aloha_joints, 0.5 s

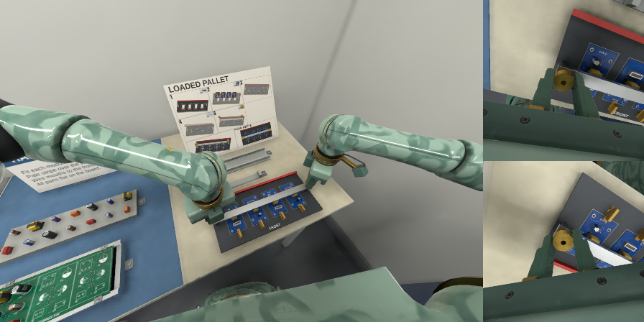R joints 65 64 -69 123 108 -108 -142, 397 -288 72, 0 0 -100, -80 60 0, 26. L joints 103 15 -112 121 107 -84 148, 333 29 73, 1 0 -100, 30 -96 0, 25. Torso joints 310. Base. Head -10 50. Camera 153 -13 521, 63 -11 -77, -17 -98 0
[1.793, 0.259, -1.951, 2.110, 1.861, -1.457, 2.581, 0.23, 1.142, 1.121, -1.213, 2.142, 1.884, -1.892, -2.486, 0.23, 0.310, 0.000, 0.000, 0.000, -0.176, 0.874]

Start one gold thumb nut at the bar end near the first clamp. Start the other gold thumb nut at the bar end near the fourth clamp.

[1.791, 0.260, -1.953, 2.115, 1.856, -1.455, 2.585, 0.01, 1.143, 1.123, -1.213, 2.144, 1.885, -1.892, -2.484, 0.01, 0.310, 0.000, 0.000, 0.000, -0.175, 0.873]
